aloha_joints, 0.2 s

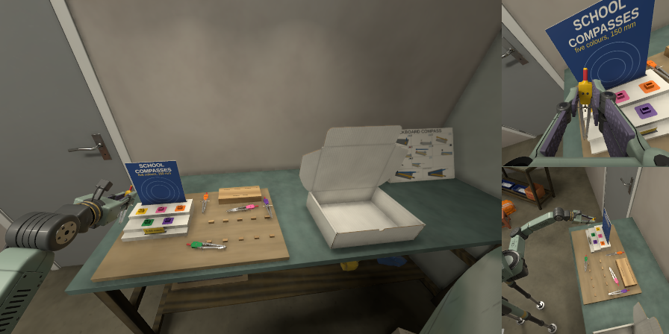R joints -77 74 69 116 108 52 12, 826 87 191, 82 -37 -43, -53 -77 -36, 19. Torso joints 613. Base. Camera 233 -47 567, 73 -45 -51, -52 -85 0
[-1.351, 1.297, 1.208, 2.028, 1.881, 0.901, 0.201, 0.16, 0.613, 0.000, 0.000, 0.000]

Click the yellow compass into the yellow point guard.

[-1.343, 1.163, 1.190, 2.026, 1.962, 0.780, 0.098, 0.00, 0.613, 0.000, 0.000, 0.000]
